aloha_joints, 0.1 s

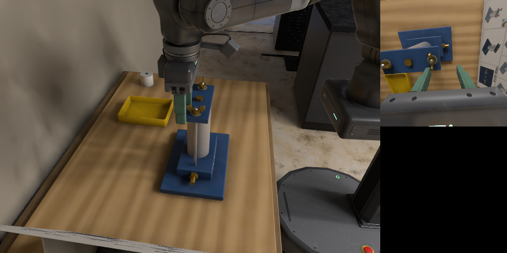R joints -38 57 33 0 91 44, 644 379 1050, -1 -1 -100, 9 100 -1, 56. Torso joints 464. Base. Camera 591 883 1408, 6 -78 -62, -100 -8 0
[-0.670, 0.989, 0.575, -0.001, 1.585, 0.763, 0.51, 0.464, 0.000, 0.000, 0.000]

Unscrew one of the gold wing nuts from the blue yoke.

[-0.696, 1.016, 0.519, -0.001, 1.611, 0.789, 0.51, 0.464, 0.000, 0.000, 0.000]
